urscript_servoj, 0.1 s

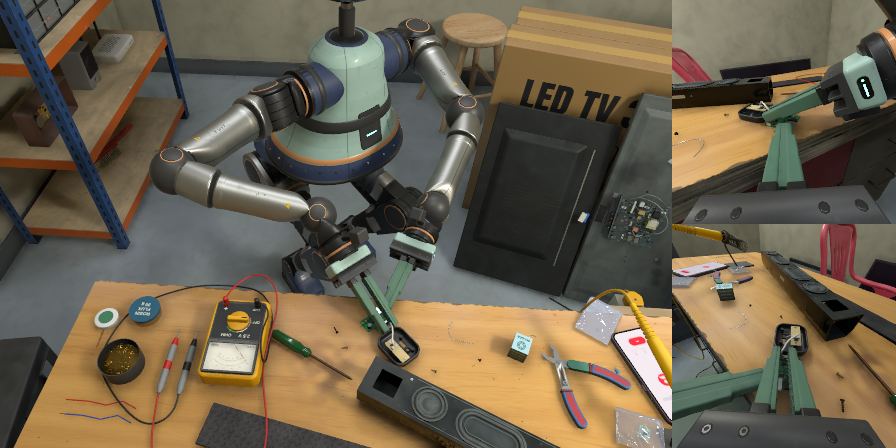R joints 114 76 -119 115 37 -44 -111, 570 -369 749, 88 -5 -48, -5 -100 1, 11. L joints 83 -18 -98 47 126 -3 143, 538 -333 742, 37 -91 -19, -93 -38 1, 0. Torso joints 40. Camera 868 -744 1521, -51 44 -74, 65 76 0
servoj([1.9820, 1.3302, -2.0708, 2.0085, 0.6413, -0.7601, -1.9411]) # right
rq_move(221) # right
servoj([1.4436, -0.3140, -1.7064, 0.8258, 2.1966, -0.0579, 2.4933]) # left
rq_move(255) # left
set_torso([0.040])

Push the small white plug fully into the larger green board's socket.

servoj([1.9695, 1.3149, -2.0900, 1.9873, 0.6929, -0.7559, -1.9664]) # right
rq_move(232) # right
servoj([1.4337, -0.3236, -1.6970, 0.8029, 2.1927, -0.0812, 2.4833]) # left
rq_move(251) # left
set_torso([0.039])
